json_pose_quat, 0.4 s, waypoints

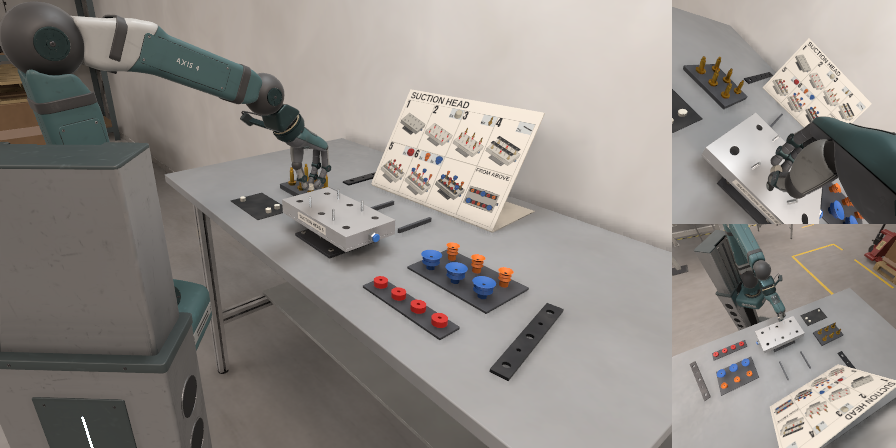R 348 -283 143, 1 0 -100, 68 -74 0, 6, tips 15 34 124, 24 55 125, 6 56 125. Base. Camera -639 -385 511, 90 4 -43, 4 -100 -1
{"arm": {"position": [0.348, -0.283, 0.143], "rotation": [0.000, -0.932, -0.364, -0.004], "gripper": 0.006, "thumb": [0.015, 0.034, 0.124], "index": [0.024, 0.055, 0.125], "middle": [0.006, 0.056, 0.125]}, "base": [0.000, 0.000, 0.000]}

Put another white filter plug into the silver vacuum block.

{"arm": {"position": [0.275, -0.353, 0.133], "rotation": [0.002, -0.968, -0.251, 0.000], "gripper": 0.000, "thumb": [0.016, 0.043, 0.121], "index": [0.023, 0.050, 0.123], "middle": [0.006, 0.051, 0.123]}}
